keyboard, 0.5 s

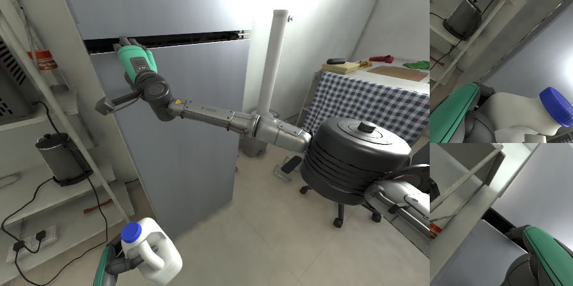R -246 124 497, -52 38 76, -22 -92 31, 87, tips 15 -4 124, 21 97 125, 4 99 125, -12 101 122, -28 101 104. L -191 483 202, 69 18 70, 72 -13 -68, 61, tips 5 -5 123, 21 -80 125, 4 -82 126, -12 -86 121, -26 -88 109. Base. Head 0 24. Camera 608, 0 61 79, 100 0 0

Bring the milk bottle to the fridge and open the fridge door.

R> d1 r1 s1 k3 l2 x23 thumb 0 10 0 index 0 3 0 middle 0 -9 0 ring 0 -11 0 little 0 -11 3 L> x15
